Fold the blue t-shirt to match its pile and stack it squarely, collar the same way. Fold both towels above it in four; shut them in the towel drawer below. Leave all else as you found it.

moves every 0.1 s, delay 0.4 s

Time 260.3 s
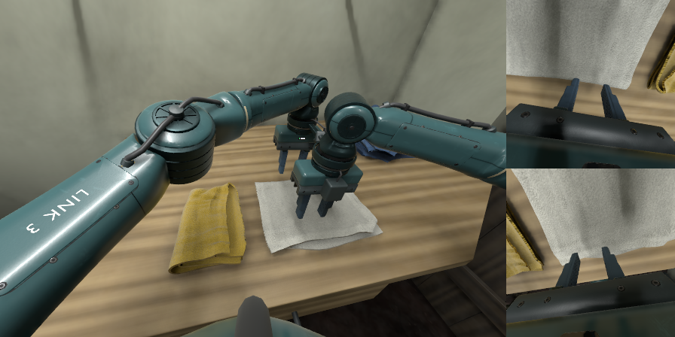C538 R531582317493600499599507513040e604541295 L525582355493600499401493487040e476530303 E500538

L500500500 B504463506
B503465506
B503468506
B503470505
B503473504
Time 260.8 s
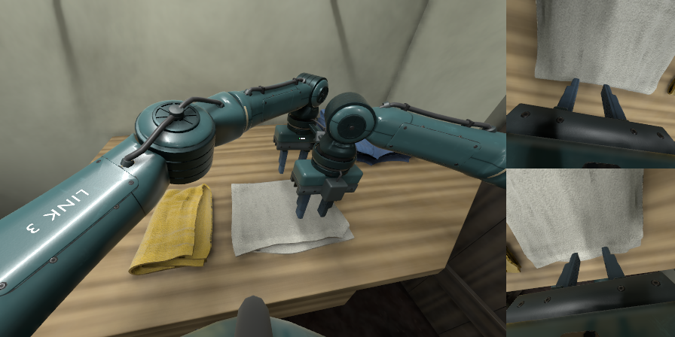C538 R531582317493600499599508513040e604541295 L525582355493600499401493487040e475530303 E500538

B502476504
B502480504
B501484503
B501488502
B501492501
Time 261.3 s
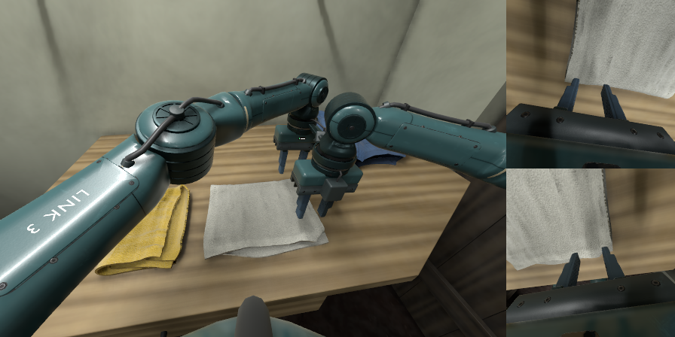C538 R530582317493600499599508513040e604541295 L525582355493600499401493487040e476530303 E500538

B501496501
hold
hold
hold
hold
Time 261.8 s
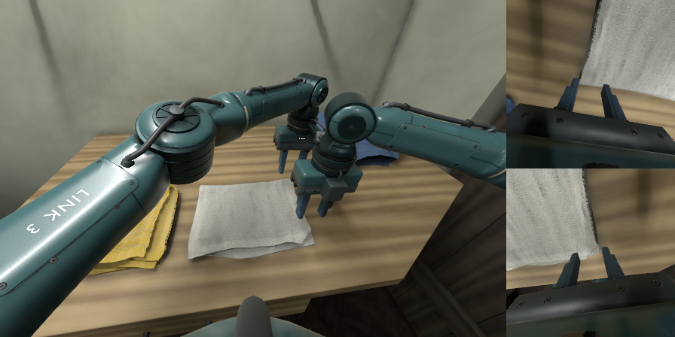C538 R530582317493600499599508513040e604541295 L525582355493600499401493487040e476530303 E500538

R499509502 L501508500
R497517503 L501517500
R497522504 L501521500
R497521504 L501520500
R497521504 L501520500
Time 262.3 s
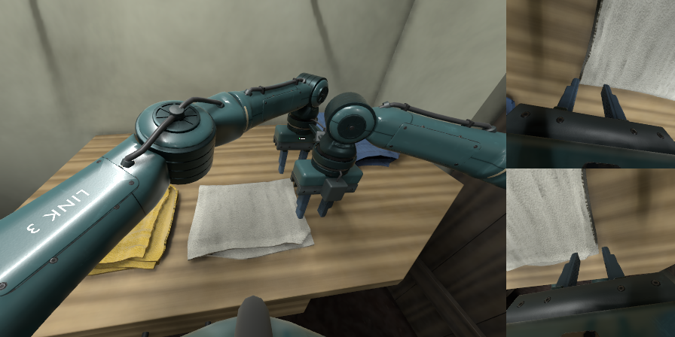C538 R531582317493600499599508513040e604541295 L525582355493600499401493487040e476530303 E500538

R497520503 L502519500
R498512502 L501512501
hold
L500500500
R500500500
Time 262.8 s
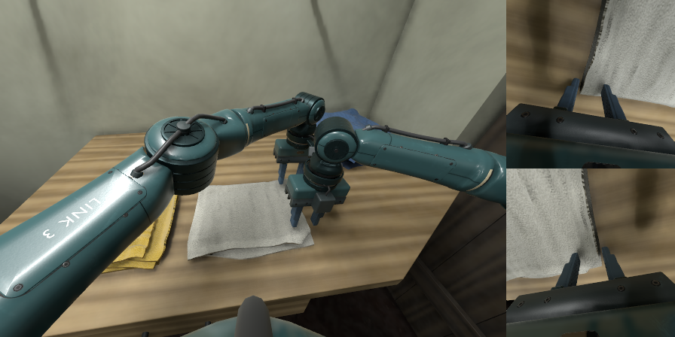C538 R529594319493600498599507513040e603546295 L526593355493600499401493487040e476535304 E500538

L500500500
R500501500 L500501500
R500503500 L500503500
R500504500 L500504500
R500504500 L500504499
R500503500 L500504499
R500503500
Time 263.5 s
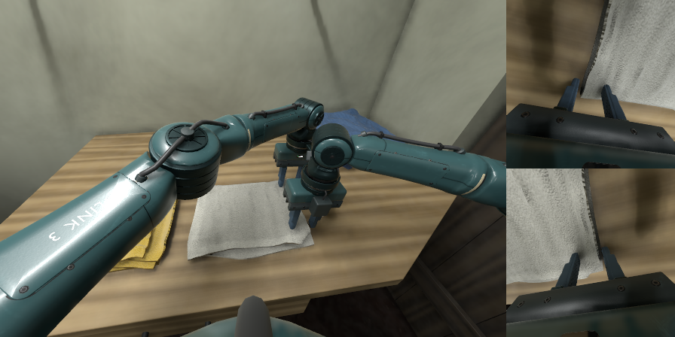C538 R529596319493600499599507513040e603548296 L526595355493600499401493487040e476537303 E500538

R500504500 L500503500
R500504500
R501504500 L500503500
hold
L500504500
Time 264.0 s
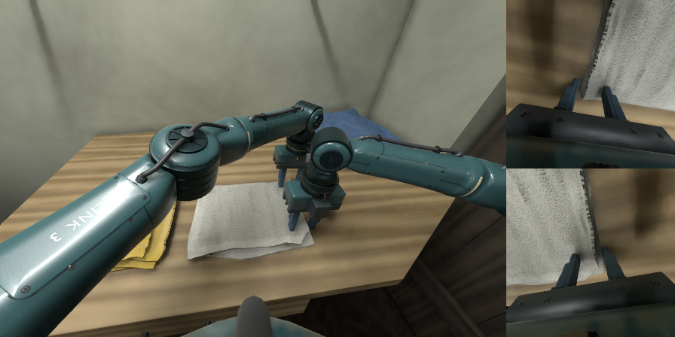C538 R529597319493600499599507513040e603549296 L526596355493600499401493487040e476538304 E500538

R500503500
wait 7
R500503500500500500495 L500503500499500499496
R499503500 L499504500
R499503500500500499493 L498504500500499500492
R498504500 L498504500
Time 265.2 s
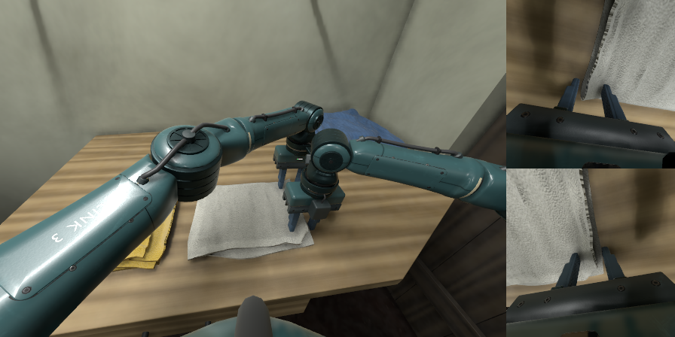C538 R529598320493600499599508513040e603549296 L526597355493600500401493487040e477538304 E500538

R498503500500500499496 L498504500500500499494
R498503500 L498503500
R498504500499500500496 L498504500499500499494
L498504500
R498503500500500500495 L498504500500500500496
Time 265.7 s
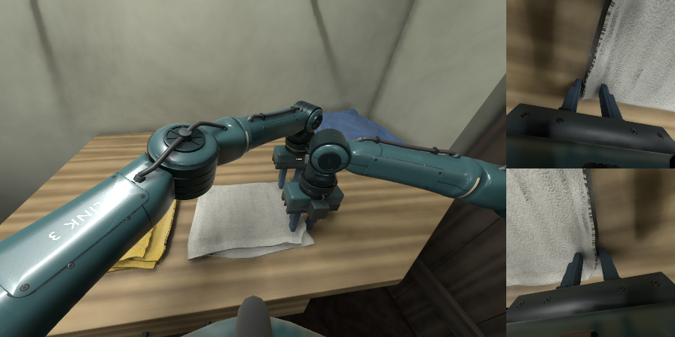C538 R528598320493600499599507514027e602549296 L525597355492600500401492486028e475538304 E500538

R498503499 L498504500
R498504499500500499496 L498504500500500500495
R497503499 L497504500
R498503499499500499495 L498504500499500500495
R498504499 L497504500
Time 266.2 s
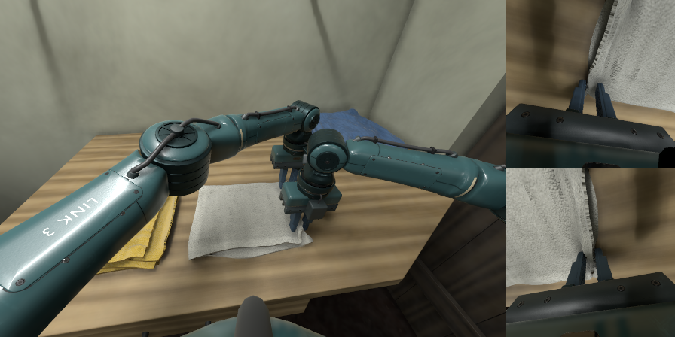C538 R527598320492600500599508514018e602549296 L524596355493600499401493486018e473537305 E500538

R498503499500500500494 L498504500500501499494
R497503499500500500494 L497504500500501499494
L498504500500500500500
hold
R499504499
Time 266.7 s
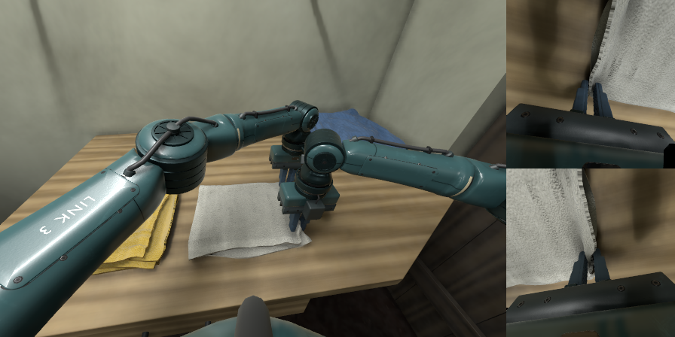C538 R526598319493600499599507513009e600549297 L523596355493600499401493486008e471537306 E500538

L499504500500500500490
hold
hold
R495496499499499499500 L495497500500500499500
R490488498499499498500 L490489500500500497500
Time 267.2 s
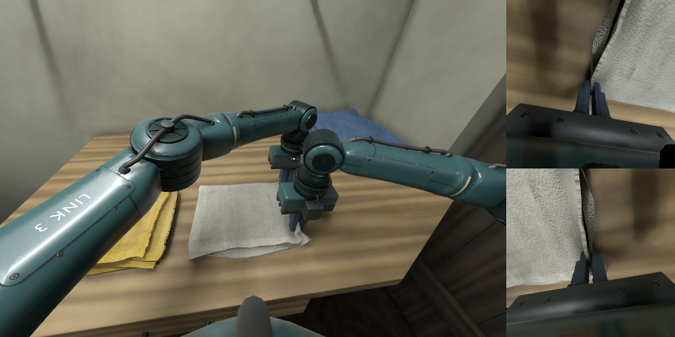C538 R525598319493600500599507513007e600549298 L523596355493600499401493486005e470536307 E500538

R486483498500500497500 L486483500501500496500
R485480497501500496500 L485480499501500496500
R484479497501500496500 L484479499501500496500
R483479497500500496500 L482478499501499495500
R482479497500500495500 L481478499501499494500
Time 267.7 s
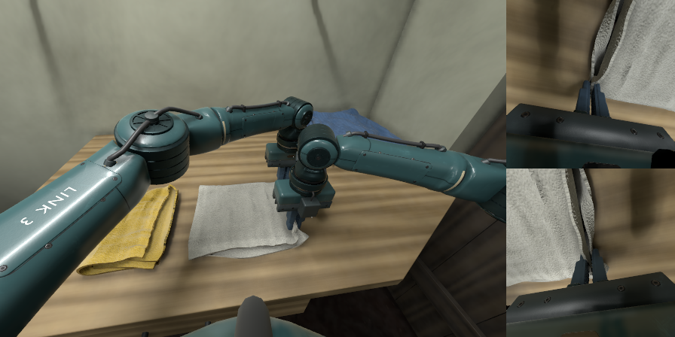C538 R523595319495600499599505514007e598548299 L520593354496600499401496487005e465534308 E500538

R481479497500500495500e473476511 L480478499501500494500e466485500
R479481496501500495500e473470509 L479479499501500493500
R479482496501500495500e470468507 L478480499501500493500
R478484496500500494500e469470505 L477483498501500493500
R477487496500500494500e467476504 L476486498501500493500
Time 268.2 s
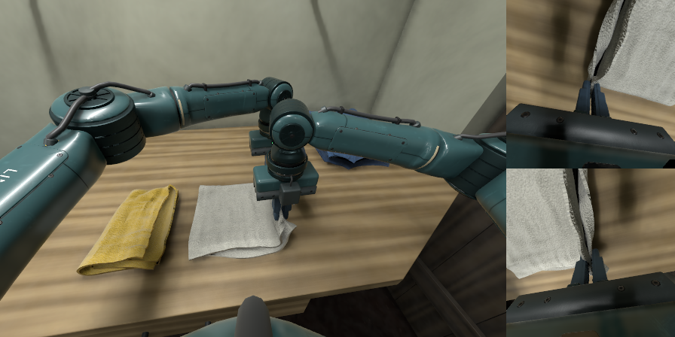C538 R514584317503600500599497514007e586542305 L512583353505600501401505486005e448527310 E500538

R476491496501500494500e466478502 L475489498501500492500
R477493496501500494500e468478500 L477492499502500493500
R486497497e479486499 L485496499
R495499499 L495498500501499498500
hold
